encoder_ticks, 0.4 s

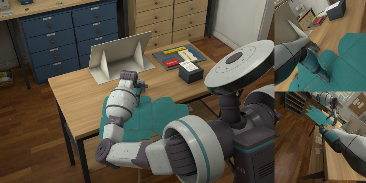R joints 61 75 -39 82 120 -76 -80, 627 -556 926, 3 9 -100, 26 96 9, 34, tips 73 128 92, 37 174 124, 6 190 125. L joints 72 21 -44 85 47 -71 -2, 833 3 879, 1 -1 -100, -73 68 -1, 119, tips 26 12 152, 30 -130 154, 6 -128 155. Torso joints 465. Base. Camera -510 655 2101, 71 -34 -62, -45 -89 -2
2737,2905,1608,2985,3412,1183,1142,34,73,128,92,37,174,124,6,190,125,2872,2281,1553,3019,2587,1239,2021,119,26,12,152,30,-130,154,6,-128,155,465,0,0,2048

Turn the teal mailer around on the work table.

2739,2903,1608,2984,3409,1181,1144,34,73,128,91,38,177,119,6,190,125,2853,2283,1560,3039,2500,1232,2137,119,26,11,152,30,-130,154,5,-128,155,464,0,0,2048
